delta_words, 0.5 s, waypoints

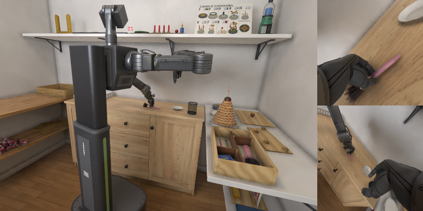R 124 141 1160, -1 100 0, 0 0 100, 21, tips 12 16 104, 12 62 105, 5 37 62, -8 34 55, -18 33 50. L -51 423 1453, 0 100 0, -40 0 -91, 9, tips 13 -28 105, 20 -50 106, 5 -50 105, -8 -34 49, -18 -33 44. Base. Camera 422, 1 27 96, 100 -4 0

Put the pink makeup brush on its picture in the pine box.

R right 0t500499500i500500500m500500500r500500500l500500500 L left 5 up 89 near 21 cw 3 close 9t502487496i499507497m500507497r499498498l500498498 B500500500
